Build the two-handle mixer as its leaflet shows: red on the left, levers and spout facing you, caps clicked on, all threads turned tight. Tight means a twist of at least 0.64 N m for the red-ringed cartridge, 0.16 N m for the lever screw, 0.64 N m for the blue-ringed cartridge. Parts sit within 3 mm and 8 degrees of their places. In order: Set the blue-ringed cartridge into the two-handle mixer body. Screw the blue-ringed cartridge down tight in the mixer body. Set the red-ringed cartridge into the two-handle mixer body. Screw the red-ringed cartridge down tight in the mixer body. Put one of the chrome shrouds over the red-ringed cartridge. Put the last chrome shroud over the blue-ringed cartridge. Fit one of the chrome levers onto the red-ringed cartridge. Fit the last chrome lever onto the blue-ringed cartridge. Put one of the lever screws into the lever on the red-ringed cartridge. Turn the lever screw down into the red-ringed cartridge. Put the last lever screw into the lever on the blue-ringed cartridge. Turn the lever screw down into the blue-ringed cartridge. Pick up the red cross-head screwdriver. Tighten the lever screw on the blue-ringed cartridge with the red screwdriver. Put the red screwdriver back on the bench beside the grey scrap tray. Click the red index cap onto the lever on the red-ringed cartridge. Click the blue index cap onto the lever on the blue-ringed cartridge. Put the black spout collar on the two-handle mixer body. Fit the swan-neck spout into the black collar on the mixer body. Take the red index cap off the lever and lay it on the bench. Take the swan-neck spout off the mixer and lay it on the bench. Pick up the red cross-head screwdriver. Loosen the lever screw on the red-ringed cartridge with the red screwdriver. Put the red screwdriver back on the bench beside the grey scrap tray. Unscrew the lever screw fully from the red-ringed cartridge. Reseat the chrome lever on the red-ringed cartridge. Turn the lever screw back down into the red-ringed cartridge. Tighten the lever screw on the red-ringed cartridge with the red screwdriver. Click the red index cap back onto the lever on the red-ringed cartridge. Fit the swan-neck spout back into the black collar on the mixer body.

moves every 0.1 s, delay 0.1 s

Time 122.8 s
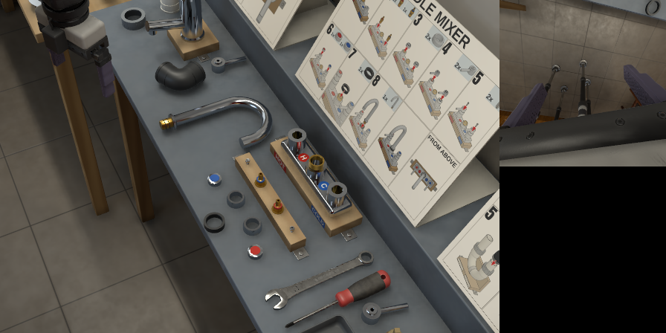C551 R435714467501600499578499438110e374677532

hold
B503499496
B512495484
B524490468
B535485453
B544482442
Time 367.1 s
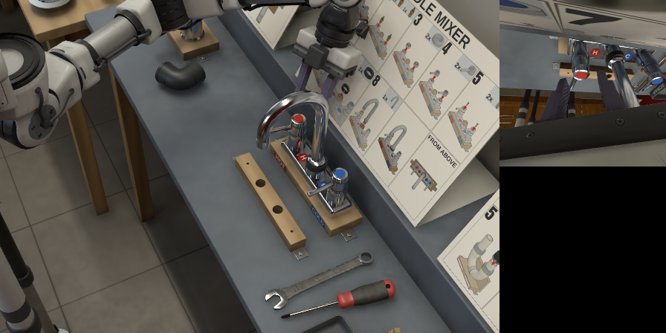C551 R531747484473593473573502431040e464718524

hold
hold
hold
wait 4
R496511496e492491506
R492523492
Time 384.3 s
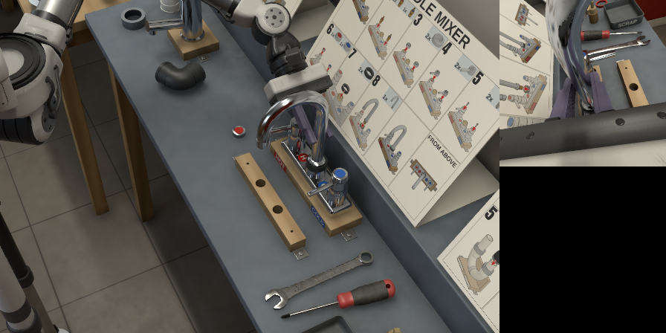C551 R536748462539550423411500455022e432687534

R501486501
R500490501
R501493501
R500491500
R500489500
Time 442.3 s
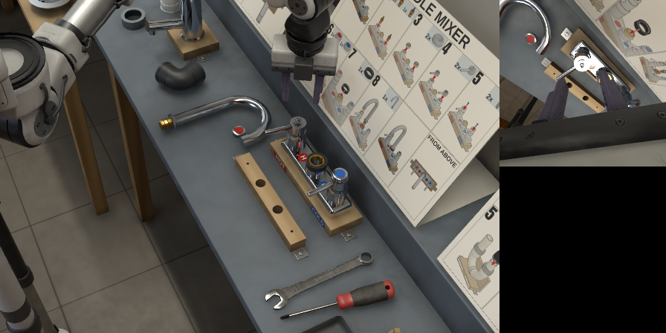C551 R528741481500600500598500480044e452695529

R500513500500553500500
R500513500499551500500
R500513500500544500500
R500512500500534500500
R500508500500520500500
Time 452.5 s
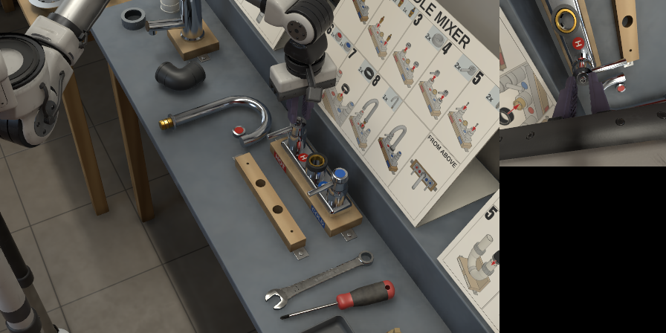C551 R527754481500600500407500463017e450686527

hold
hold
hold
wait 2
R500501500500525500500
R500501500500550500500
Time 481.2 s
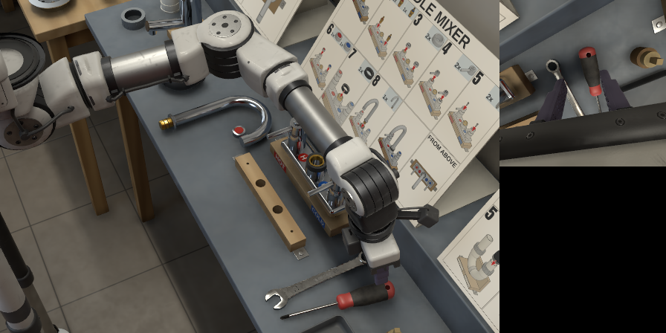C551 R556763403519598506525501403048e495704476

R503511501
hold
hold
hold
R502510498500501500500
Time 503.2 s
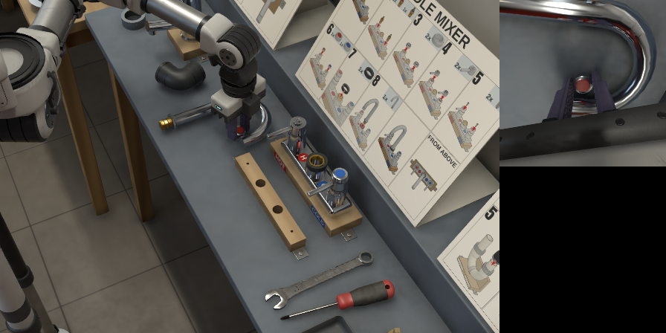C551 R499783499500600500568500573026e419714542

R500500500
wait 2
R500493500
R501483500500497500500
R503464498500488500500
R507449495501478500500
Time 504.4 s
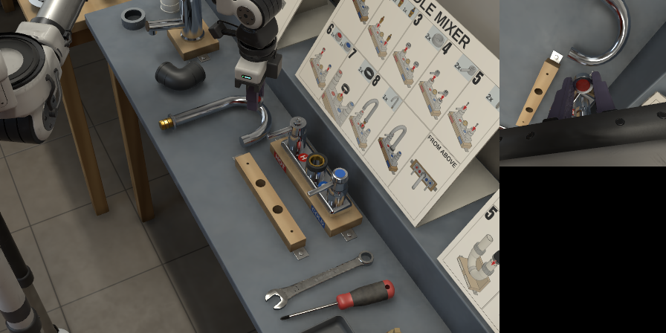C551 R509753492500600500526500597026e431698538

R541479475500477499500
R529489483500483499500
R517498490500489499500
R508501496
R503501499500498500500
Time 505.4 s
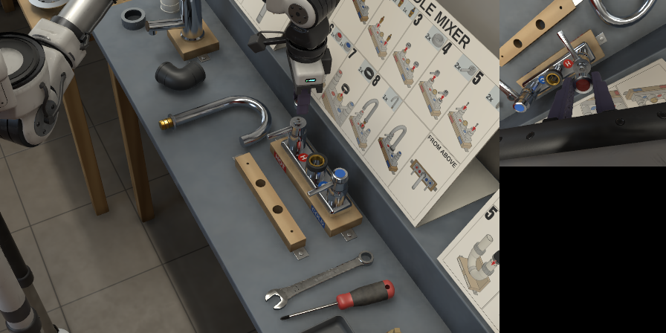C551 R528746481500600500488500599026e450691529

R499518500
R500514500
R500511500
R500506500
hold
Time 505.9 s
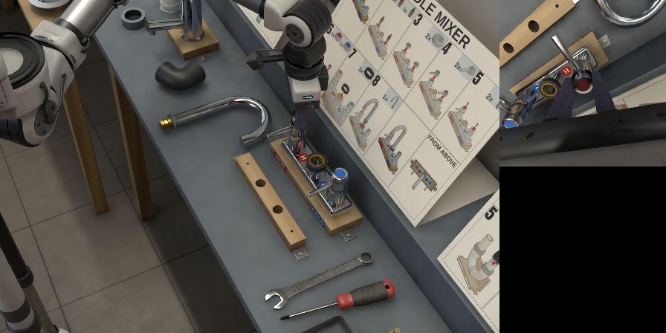C551 R527755481500600500489500599026e451696530

hold
R501503500
R501505500
R501507500
R501509500
R501510500
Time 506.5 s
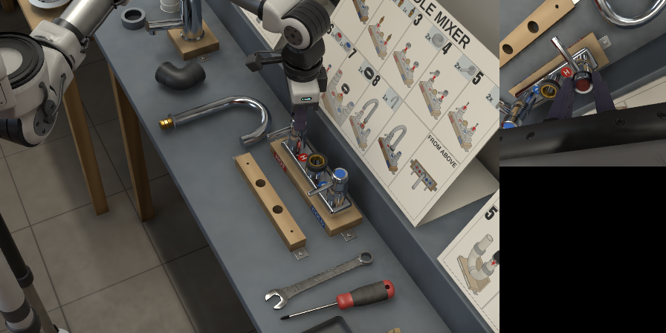C551 R527756481501600500489500599026e450696530

R502510500
R502510500
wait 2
R502506500
R502502500
R502500500
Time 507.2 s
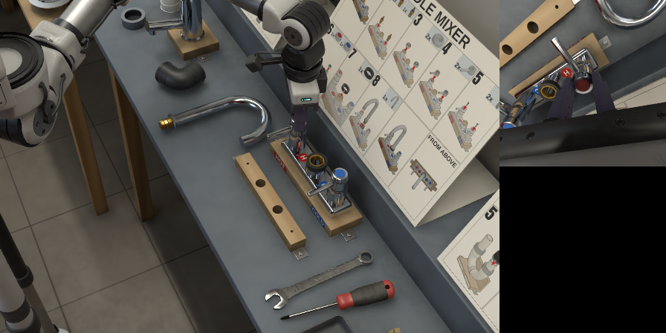C551 R527756481500600500489500599026e450696530

R502497500
hold
hold
R501499500
R500501500500500500512
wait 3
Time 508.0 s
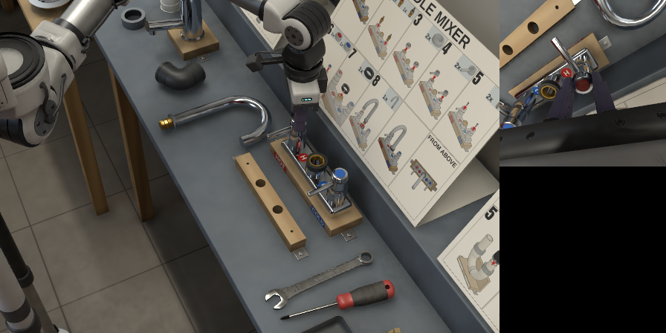C551 R527756481500600500489500599026e450696530

hold
hold
R500499500
R500492500500501500500
R499484502500505500500
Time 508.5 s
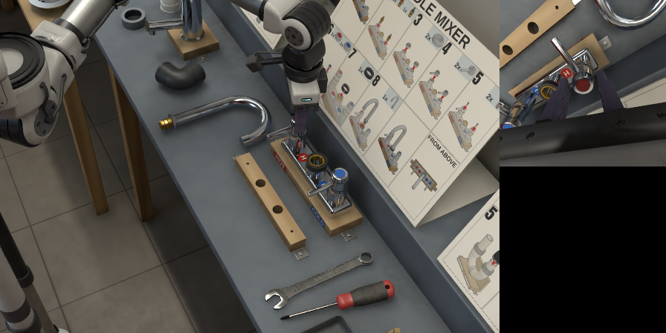C551 R527756481500600500489500599038e450696530

R493472512498520503500
R487464524495536506503
R482464535493545507500
R479470542491548507500e479495508
R477476546490549506500e477487506
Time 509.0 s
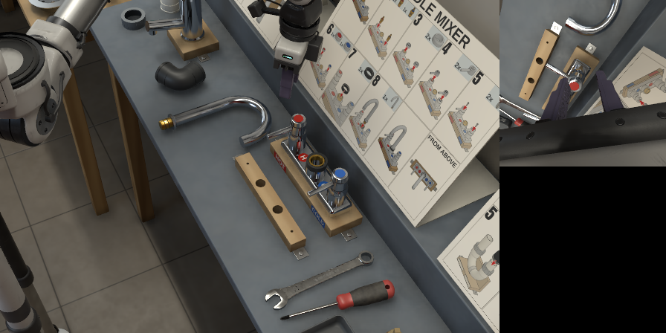C551 R521740492491600495539508592038e445693532

R476479547488548505503e477484504
R473486547487548504500e476488504
R469494545486548503500e475490504
R464510535484547502500e473495506
R461525523483547502500e473503508
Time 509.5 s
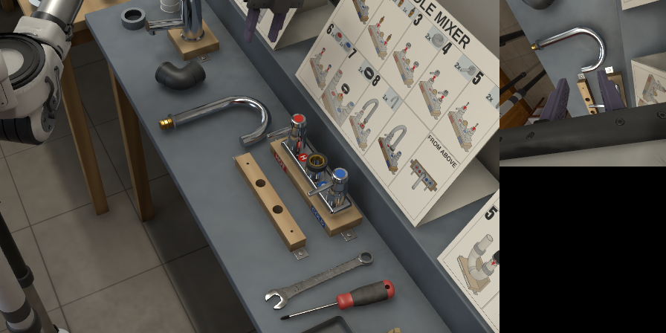C551 R507733516477596487593526526041e433688534

R462538508481546501500e478509508
R466545497480546501500e482512507
R469547489479545500500e488511505
R472546487478543499500e491517506
R475542487478538498500e494516505
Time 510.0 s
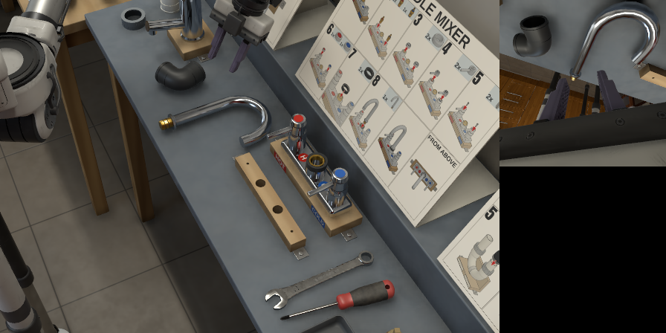C551 R489754517461590480579521442041e422691538

R479536489481532498500e496514504
R484527492487522498500e497513503
R490518494492513499500
R495509497
hold
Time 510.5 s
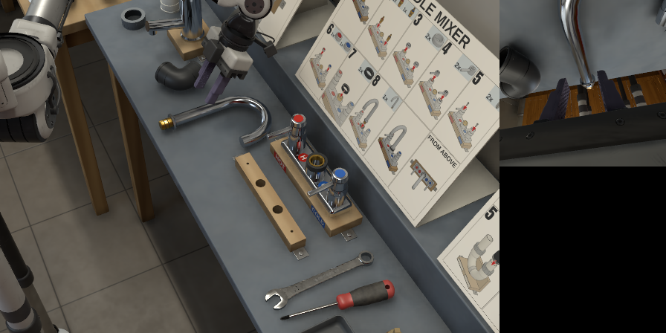C551 R480769512454585476547500412041e419699540

R500500500500500500500
hold
R500502500
R501510500
R500520500
R498523499500501500500
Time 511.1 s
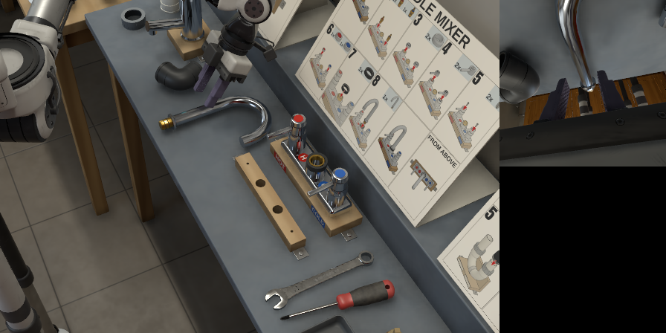C551 R480772512454585476546500411041e420701541

R495520497
R494517496
R493515496
R495509498
R498503499
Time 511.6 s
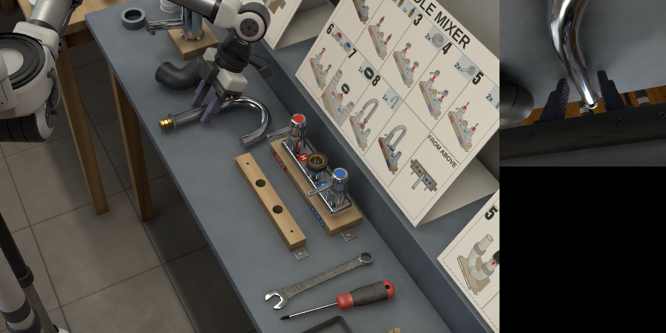C551 R477782510453585476546500411041e419706541

hold
R500500500500500500460
hold
hold
hold
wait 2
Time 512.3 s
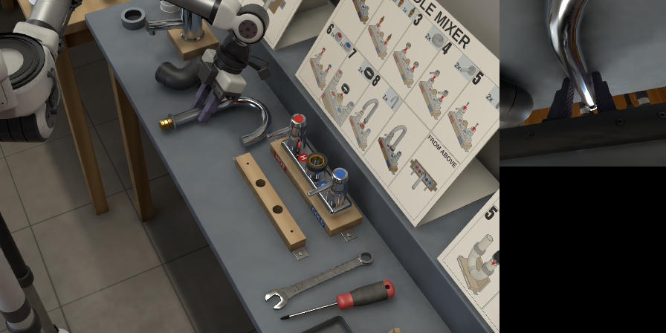C551 R477782510453585476546500411023e419707541

hold
hold
R492484496501497500500
R485470492502493501500
R485468491507483501500e478471497
R490476492511472502500
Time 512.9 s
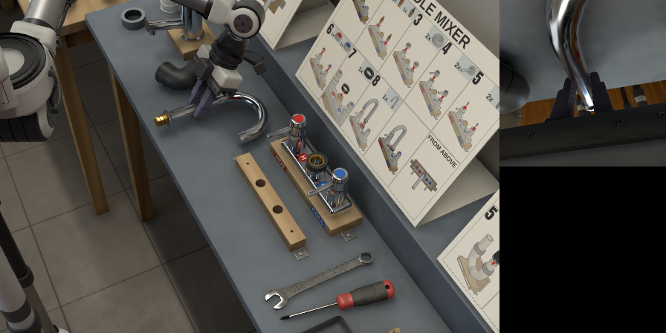C551 R474776509454585476550502413022e415703541

R495480494512466503500
R496481494511465504500
R497481493511465505500
R498481493510464505500e481487495
R500480493509464505500e480500498
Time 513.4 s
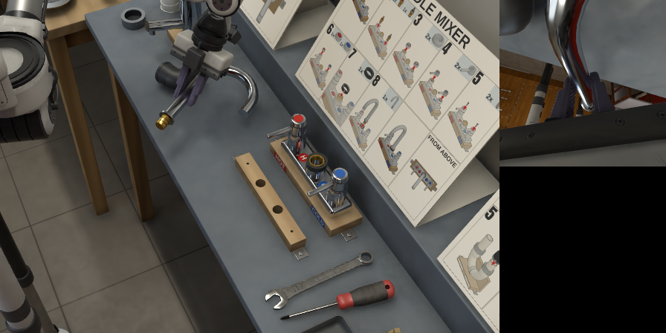C551 R471765505464588470588521456022e405689538

R501480493508464506500e481500498
R503480493508464507500e486499498
R505481493507464507500e489496497
R507482492506464507500e490499498
R508482493505464508500e492497498
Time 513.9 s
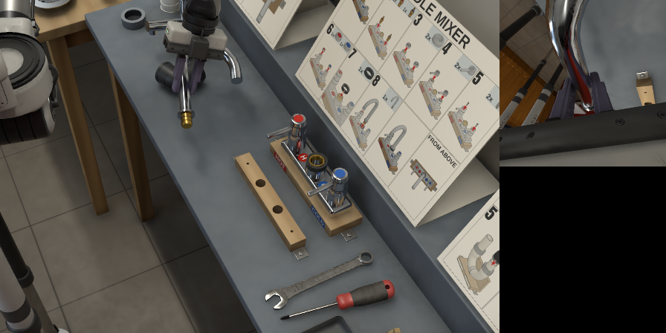C551 R472755501476590463592533522022e397688537

R510482493504464509500e495499499
R512483493503464509500e496499499
R513484493502464509500e498505501
R514485493501464510500e500500500
R516486493500465511500e502501501
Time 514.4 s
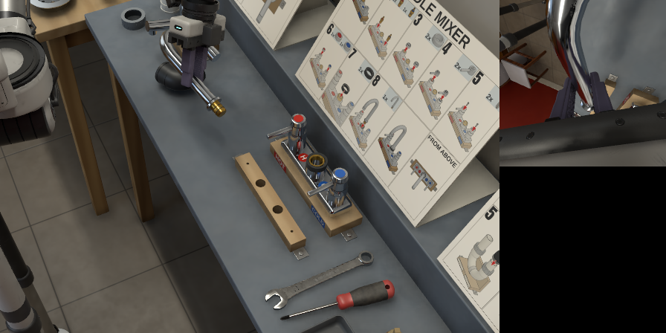C551 R478745497490589456547543577022e394688537

R517487493500465511500e503493498
R517487493499465511500e503496499
R518487494498464512500e504495499
R518489494496465513500e505499501
R519490494495465513500e506498500
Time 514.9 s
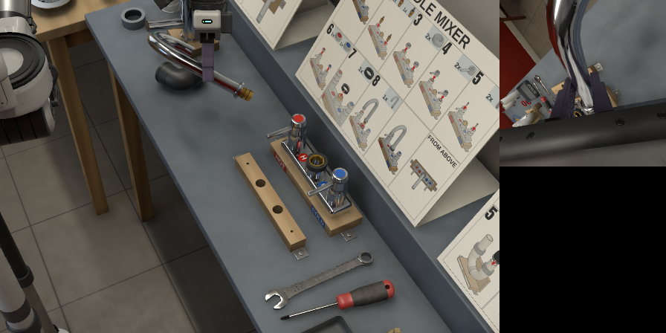C551 R486739494501587451489549587022e395686536

R519489494495466513500e506500501
R518489494494466514500e506499500
R518489494493466514500e506500501
R519489494492466514500e506498500
R519489494490467515500e507501501
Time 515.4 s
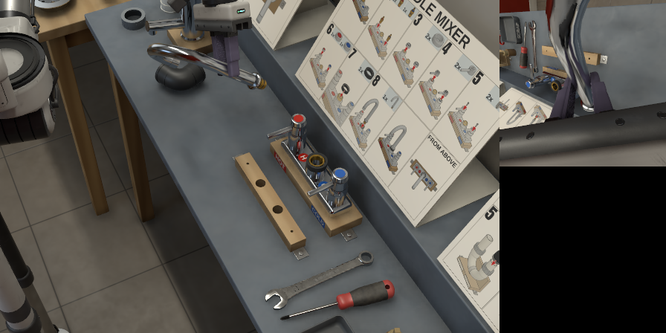C551 R496734491513583446431546555022e398686537

R519490494489468516500e508501501
R519489495489468516500e507503502
R519489495488468516500e505500501
R518489494487469516500e506495499
R518490494487470516500e507498500
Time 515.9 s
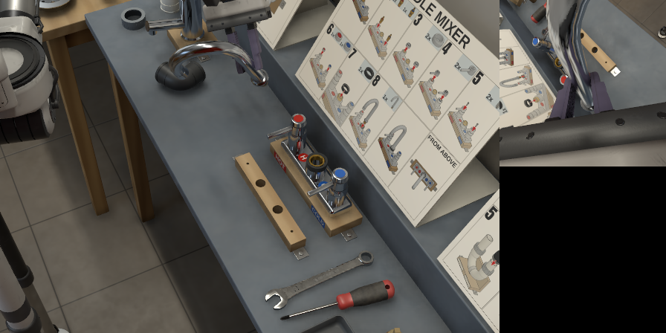C551 R506729488524577441404528497022e402686537

R516493495487474515500e505499500
R512498496489479512500e503497499
R506500498493487507500
hold
hold
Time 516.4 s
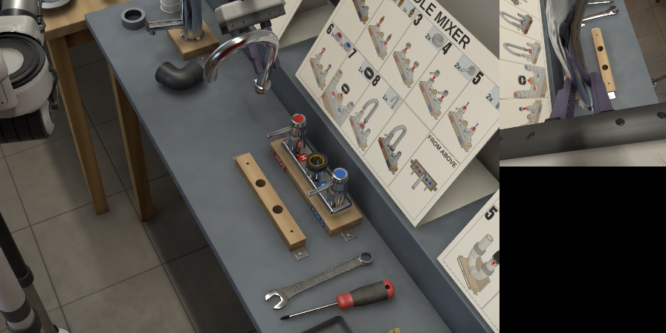C551 R513726485532572438411501455022e404683536

hold
R515497485494500497500
R530495470489500495500
R537495463486500494500
R536495464486500493500
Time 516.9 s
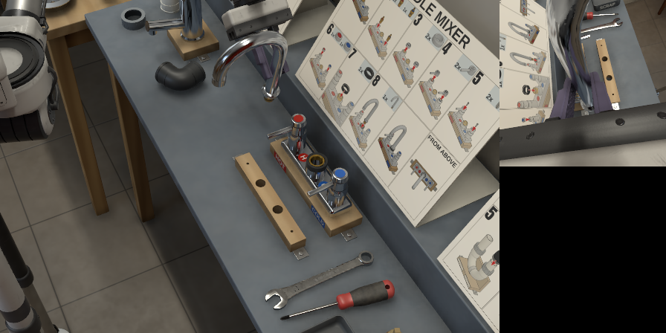C551 R518726480534566433411500454022e409687538

R534497466487500493500
R531503470489500494500
R524516480493500496500
R516527489
R508531496
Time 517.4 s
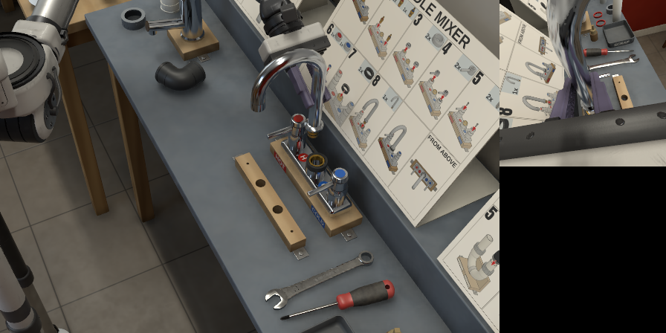C551 R535727463539548422411500455022e426699539

R503528499
R500522501499500500500
R499518501e499515502
R500515500e501513501
R500513500
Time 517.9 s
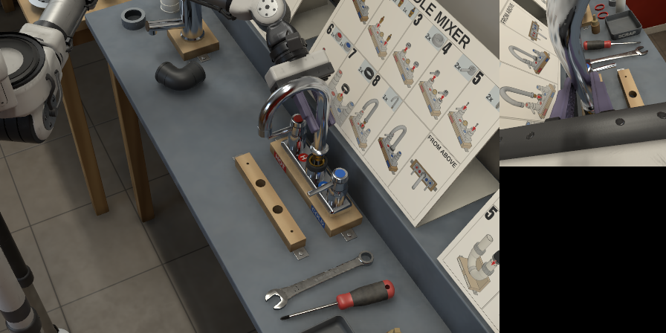C551 R537741462540547421411500455022e428707540

hold
R501503500
hold
hold
R501503501
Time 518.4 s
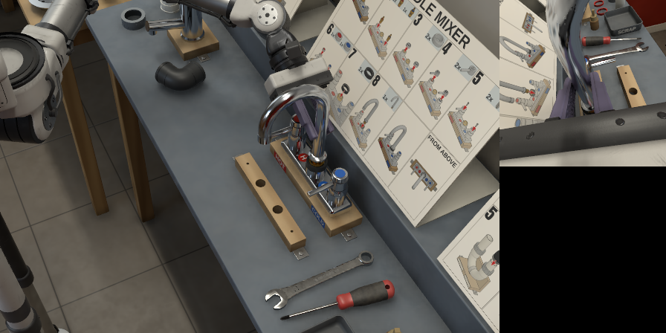C551 R537745462540547421411499455022e428710540

R501507501
R501509501
R501509500
R501508501
R501507501
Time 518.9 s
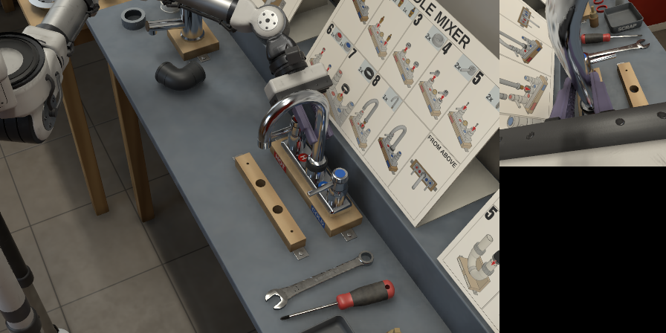C551 R537748462539547421411499455022e429711540

R501509501
R501511500
hold
hold
R502507501
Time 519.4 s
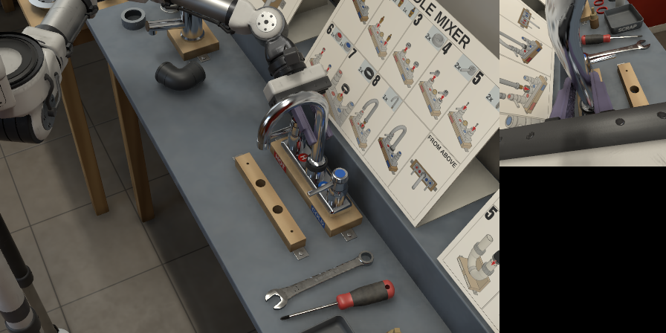C551 R537748462540545420411500455022e428713540

R502503501
R501500501
R501496501
hold
hold
R501498501
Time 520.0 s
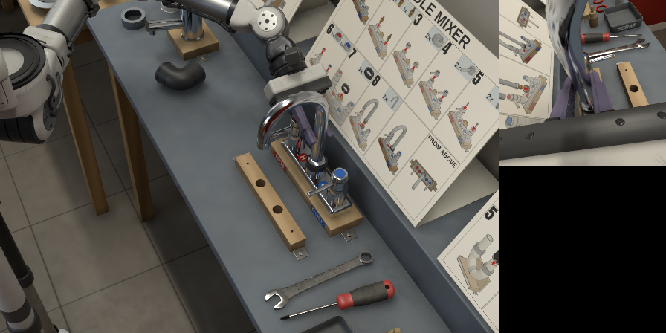C551 R536748462539547421411500455022e428711540

R500500500500500500518
hold
hold
hold
R500501500
hold
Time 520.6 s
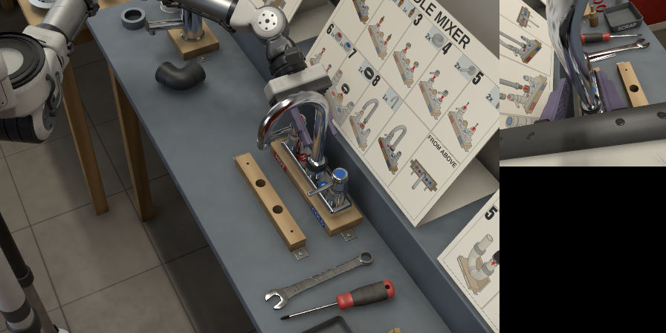C551 R537748462539547421411500455040e428711540

R499500502
R495494509
R490488517
R487484522
R485481522
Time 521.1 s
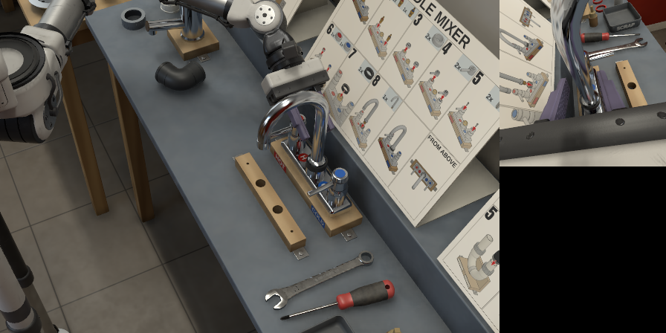C551 R535746466539547421411500455040e425711541

R483476521
R480472520
R478468519
R479469517e477493500
R487480510499501500500e487498500
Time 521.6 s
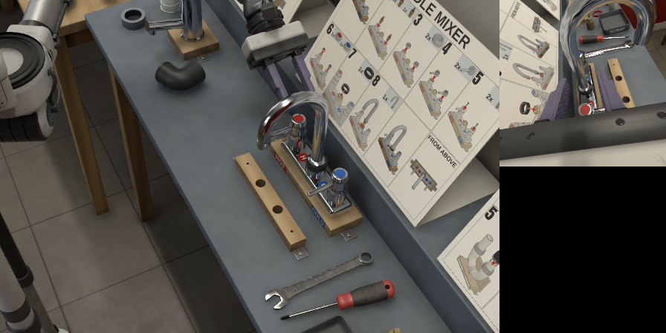C551 R525733477540547421411500455040e413705542

hold
R500500500
hold
hold
hold
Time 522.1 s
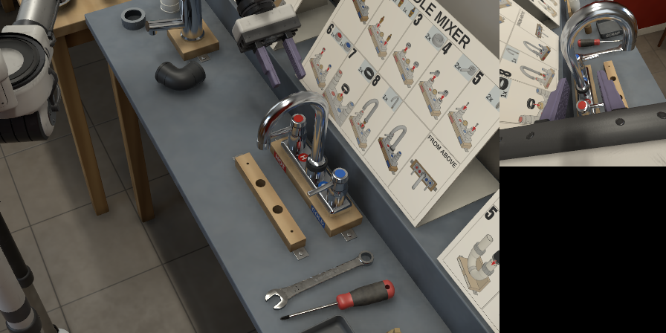C551 R522728480539546420410499456040e409705542

hold
hold
hold
hold
hold
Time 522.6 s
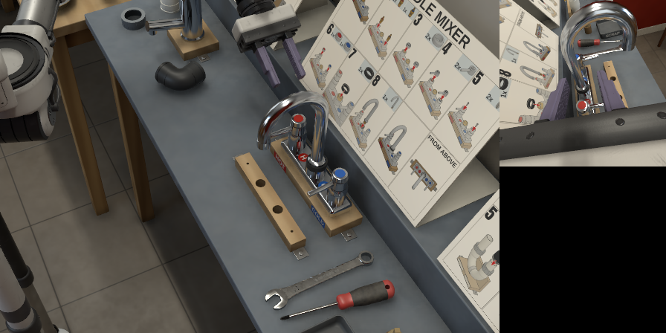C551 R522728480539546420410499456040e409705542

hold
hold
hold
hold
hold
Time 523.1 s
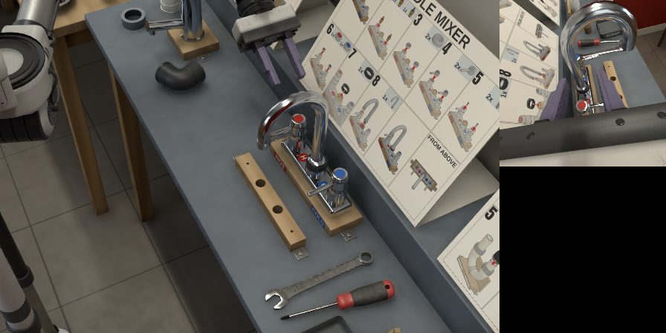C551 R522728480539546420410499456040e409705542

done
